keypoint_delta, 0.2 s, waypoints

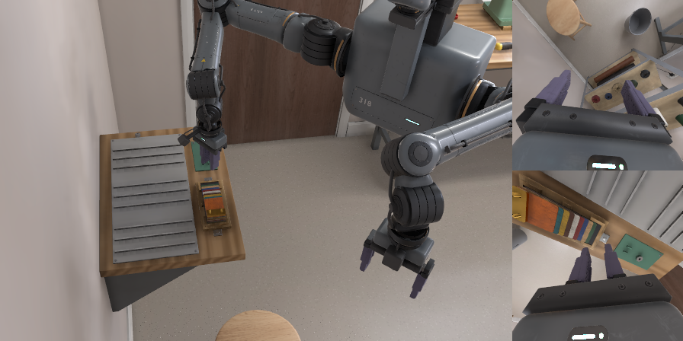R -81 1234 1253, 0 100 0, -74 0 67, 27. L 299 918 640, 0 100 0, 83 0 -56, 94. Base. Camera 1331, 3 71 70, 100 -5 0

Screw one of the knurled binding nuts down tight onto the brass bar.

R493501549507500510494500490 L500500500500500500500500500 B500500500
